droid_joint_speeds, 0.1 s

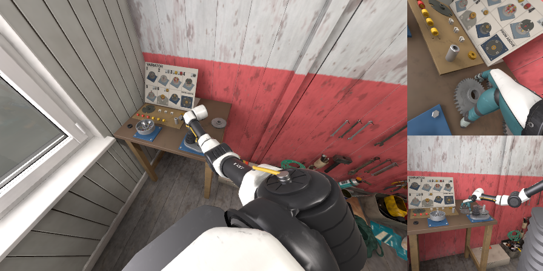R joints 40 14 49 2 -51 14, 637 -400 832, 2 -1 -100, 94 -34 2, 96, tips 15 -13 123, 23 106 124, 6 106 125, -10 40 66, -21 39 59. Torso joints 390. Base. Head -36 48. Camera 62 -51 1490, 53 -40 -75, -59 -80 1

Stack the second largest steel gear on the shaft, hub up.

[0.00, 0.00, 0.00, 0.00, 0.00, 0.00, 0.06, 0.002, 0.091, 0.019, 0.001, -0.134, 0.008, -0.007, -0.124, -0.001, 0.000, 0.000, 0.000, 0.000, 0.000, 0.000, 0.000, 0.000, 0.000, 0.00, 0.00, 0.00]
